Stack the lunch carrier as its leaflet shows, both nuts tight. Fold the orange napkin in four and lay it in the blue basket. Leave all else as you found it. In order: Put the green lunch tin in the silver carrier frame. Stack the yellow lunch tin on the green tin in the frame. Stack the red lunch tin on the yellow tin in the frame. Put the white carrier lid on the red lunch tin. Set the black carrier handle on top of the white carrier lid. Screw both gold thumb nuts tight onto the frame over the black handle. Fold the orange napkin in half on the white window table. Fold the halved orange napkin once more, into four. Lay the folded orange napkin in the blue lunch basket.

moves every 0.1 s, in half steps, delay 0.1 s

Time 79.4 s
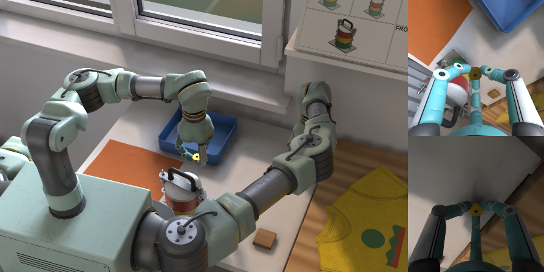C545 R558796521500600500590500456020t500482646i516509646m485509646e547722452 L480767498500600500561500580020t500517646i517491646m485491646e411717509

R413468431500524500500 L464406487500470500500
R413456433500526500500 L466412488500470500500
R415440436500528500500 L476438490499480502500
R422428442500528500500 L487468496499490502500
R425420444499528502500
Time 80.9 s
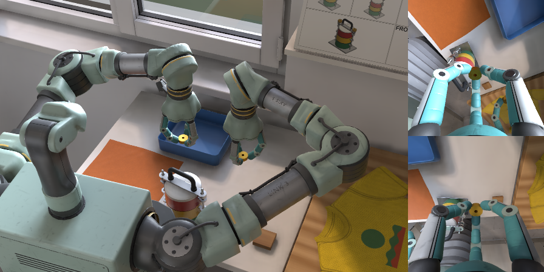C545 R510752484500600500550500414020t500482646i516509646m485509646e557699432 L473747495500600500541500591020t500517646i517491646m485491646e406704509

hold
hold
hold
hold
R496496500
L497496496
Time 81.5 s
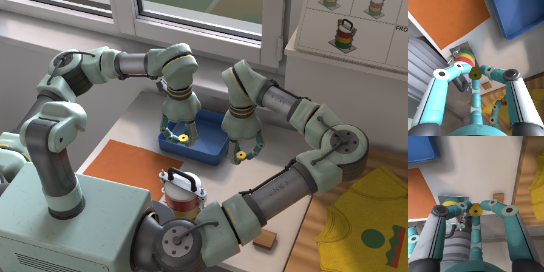C545 R509752484500600499549500413020t500482646i516509646m485509646e556698433 L473747495500600500541500591020t500517646i517491646m485491646e406704509

hold
R497498501
hold
hold
hold
B499503497
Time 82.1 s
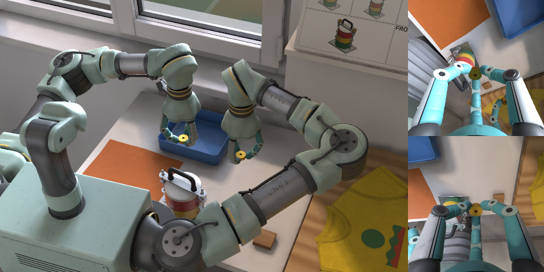C545 R509752484500600499550500413020t500482646i516509646m485509646e556698433 L473747495500600500541500591020t500517646i517491646m485491646e406704509

B494513487
B488527474
B483540461
R485490495 B480548454
R490494497 L490496497501500498500 B479550453
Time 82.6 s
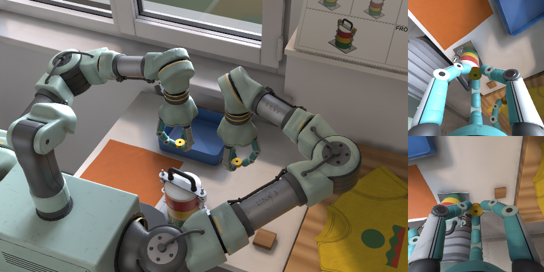C545 R503752475500600499542500409020t500482646i516509646m485509646e542698418 L468747489499600500549501587020t500517646i517491646m485491646e400704510

B481545458
B485534467
B492519480
L509500500
hold
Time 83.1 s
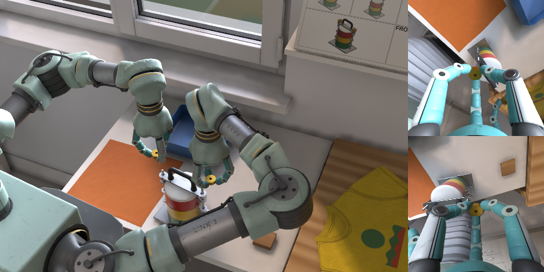C545 R490752464500600499530499405020t500482646i516509646m485509646e527699404 L457746482500600500559500581020t500517646i517491646m485491646e396704509

hold
hold
hold
hold
hold
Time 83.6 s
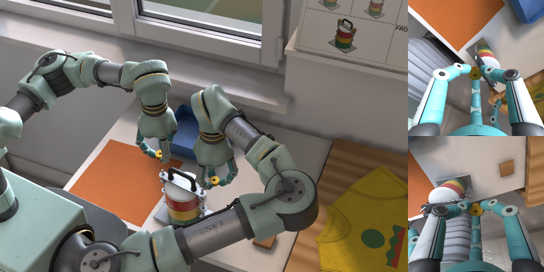C545 R491752464500600500530500405020t500482646i516509646m485509646e527698404 L458746482500600500559500581020t500517646i517491646m485491646e396704510

Lt501491496i486508492
hold
hold
hold
hold
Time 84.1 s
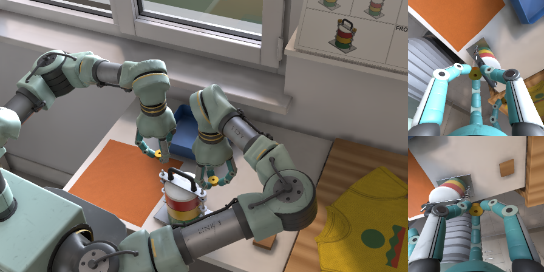C545 R492752464500600499530500405020t500482646i516509646m485509646e527698404 L459747482500600500559500581020t500517646i516491646m485492646e396704510

R481496502 L496518500
R468496507 L496534500
R458496508 L496534500t501491496m513505494
R458496508
R471496506
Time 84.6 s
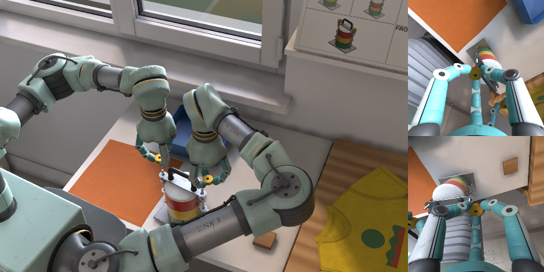C545 R487752465500600499531499405020t500482646i516509646m485509646e526698408 L458752482500600500559500581020t500517646i516491646m485491646e396708510

hold
hold
hold
hold
R497514501 L497512501
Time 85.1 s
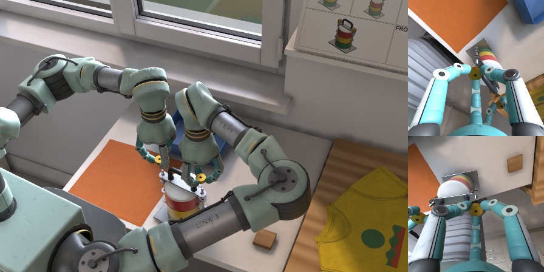C545 R484752465500600499531500405020t500482646i516509646m485509646e525698409 L458752482500600500559500581020t500517646i516491646m485491646e396708510

R497528501 L499526502
R497534501 L502532501499500497500
R500528500 L502528501
R498516499
L496506498
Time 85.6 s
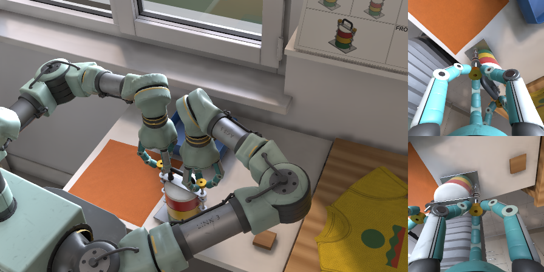C545 R484757466500600499531499405020t500482646i516509646m485509646e526701410 L459757482501600500559500581020t500517646i516491646m485491646e396712511

Lt501491496i487508493
hold
hold
R498498499
R498502499503500499500 L498502499
R498508499 L498506499
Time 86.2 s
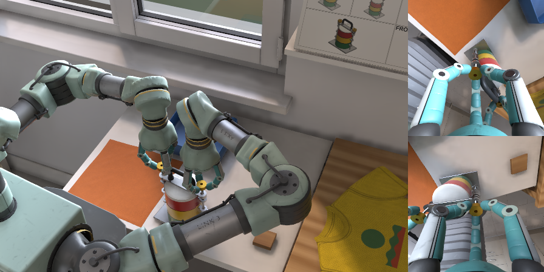C545 R484759466500600500531500405020t500482646i516509646m485509646e526702410 L459758482501600500559500581020t500517646i516491646m485491646e396713511

R498510499 L498510499
R498510499 L498510499
R497510501 L498510499
R496510500 L498512499
R496510498 L496512498
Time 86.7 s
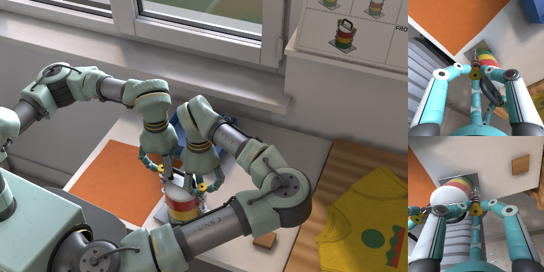C545 R484762466500600501530501405020t500482646i516509646m485509646e527704410 L459761482501600500559500581020t500517646i517491646m485491646e396715511

R496510498 L496510498
L496506498
hold
L498498499
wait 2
Rt500511495i484493492m514491492 Lt501490495i484509491m514507492
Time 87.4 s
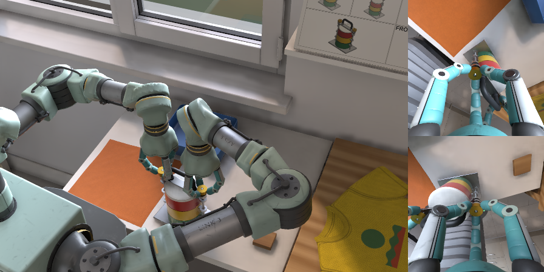C545 R484763466500600501530501405020t500483646i516509646m485509646e527705410 L459763482501600500559500581020t500517646i517491646m486491646e396716511

R498500499497504501500t500512495m515490492 L498498499501504503500t501489495
R498500499497520501500 L498498499501520503500t501489495m515508492
R496500498497540501500i484492492 L498498499502540501500t501490495
R496500498500568500500 L498498499500568500500
R496500498501592498500 L498498499500590500500e498482499
R496500498501606498500 L498498499500604500500
